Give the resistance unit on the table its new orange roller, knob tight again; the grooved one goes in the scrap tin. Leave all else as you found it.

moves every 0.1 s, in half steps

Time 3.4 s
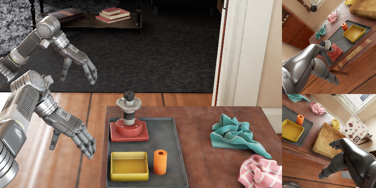C527 R456674501500600500599500486096t515488623i521606624m504606625r487607622l472604602e426632425 L445673611500600500401500514096t515512623i521394624m504394625r487393622l472396602e368677632

R499498498 L499498498
hold
Li501500500r500511501l500502501
Li502500500m501500500r500542494l502524507
Lm502500500r502564467l506554496
Li502500500r503552448l507561468
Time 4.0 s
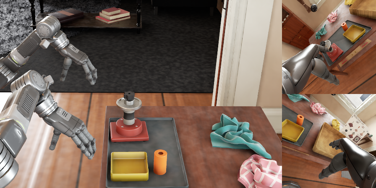C527 R456674501500600500599500486096t515488623i521606624m504606625r487607622l472604602e426632425 L446673611500600500401500514096t515512623i523395624m505394625r488436614l474422609e368677632

Lr502524456l504538454
Ll502512463
Lr500500495l500500483
Lr500499495l501500494
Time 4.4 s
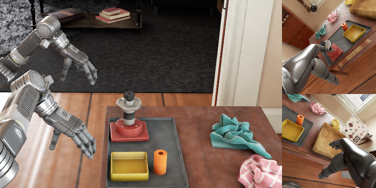C527 R456674501500600500599500486096t515488623i521606624m504606625r487607622l472604602e426632425 L446673611500600500401500514096t515512623i524395624m506394625r490461570l479461562e368677632

Lr500499496
Ri501500500r500489501l500498501
Ri502500500m501500500r500458494l502476507
Rm502500500r502436467l506446496
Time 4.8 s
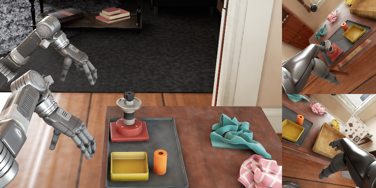C527 R456674501500600500599500486096t515488623i522605624m504606625r487591622l472598605e426632425 L446673611500600500401500514096t515512623i524395624m506394625r490460567l479461559e368677632

Rm502500500r503449447l507439468
Ri501500500r502476456l504462454
Rl502488463
Rl500500483
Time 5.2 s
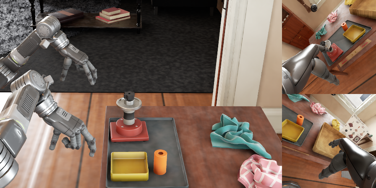C527 R456674501500600500599500486096t515488623i524605624m506606625r490539571l478539565e426632425 L446673611500600500401500514096t515512623i524395624m506394625r490460567l479461559e368677632

Rr500501495l501500494
Rr500500498 B500502500
Rr500500498 B500506501
Rr500500499 B501512501
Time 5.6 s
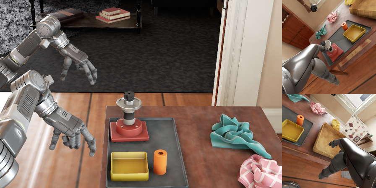C527 R456674501500600500599500486096t515488623i524605624m506606625r490540568l479539560e426632426 L446672612500600500401500514096t515512623i524395624m506394625r490460567l479461559e368677633

B502519502
L499500503 B502526503
B502532504
B503537504
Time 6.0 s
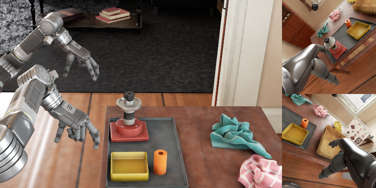C527 R458674512500600500599500487096t515488623i524605624m506606625r490540567l479539559e429632437 L447673623500600500401500513096t515512623i524395624m506394625r490460567l479461559e369677643

R497498499 B504542504
B504547505
B504551505
B504555506
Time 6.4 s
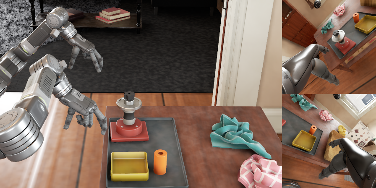C527 R462674532500600500599500488096t515488623i524605624m506606625r490540567l479539559e434632456 L449673643500600500401500512096t515512623i524395624m506394625r490460567l479461559e371677662

B504559506
B504561507
B505562506
B505564507
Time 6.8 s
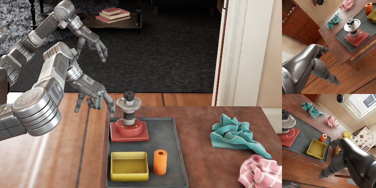C527 R467674559500600499599500490096t515488623i524605624m506606625r490540567l479539559e440632482 L452673670500600500401500510096t515512623i524395624m506394625r490460567l479461559e373677687

B505566507
B505565507
B505564506
B505563506
